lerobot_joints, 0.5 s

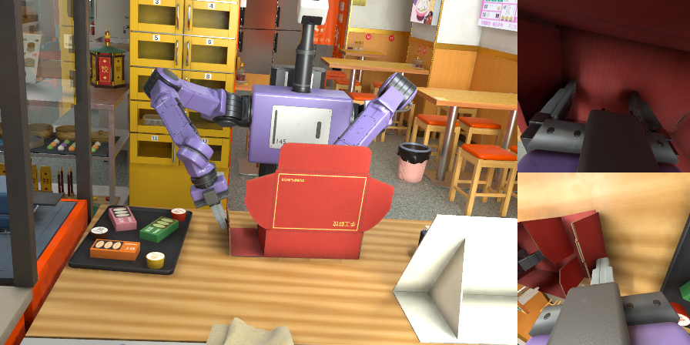R joints 123 46 41 88 -21 -72 33, 545 -235 55, -3 40 -92, 7 -91 -40, 0. L joints 124 3 38 86 -25 -63 70, 522 44 15, 1 0 -100, 6 -100 0, 93. Torso joints 623. Base. Camera 1853 -228 650, -95 6 -32, 3 100 8
{"right_j1.pos": 123.0, "right_j2.pos": 45.9, "right_j3.pos": 40.8, "right_j4.pos": 88.4, "right_j5.pos": -20.5, "right_j6.pos": -71.9, "right_j7.pos": 32.8, "right_grip.pos": 0, "left_j1.pos": 124.0, "left_j2.pos": 3.4, "left_j3.pos": 38.1, "left_j4.pos": 85.9, "left_j5.pos": -24.9, "left_j6.pos": -62.9, "left_j7.pos": 69.6, "left_grip.pos": 99, "t1.pos": 623.3, "forward.pos": 0.0, "left.pos": 0.0, "turn_left.pos": 0.0}

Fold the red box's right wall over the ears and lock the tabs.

{"right_j1.pos": 115.0, "right_j2.pos": 49.9, "right_j3.pos": 45.3, "right_j4.pos": 84.8, "right_j5.pos": -12.3, "right_j6.pos": -71.1, "right_j7.pos": 22.8, "right_grip.pos": 0, "left_j1.pos": 122.7, "left_j2.pos": 2.7, "left_j3.pos": 37.4, "left_j4.pos": 85.3, "left_j5.pos": -25.4, "left_j6.pos": -62.4, "left_j7.pos": 69.6, "left_grip.pos": 100, "t1.pos": 622.4, "forward.pos": -0.1, "left.pos": 0.0, "turn_left.pos": 0.0}
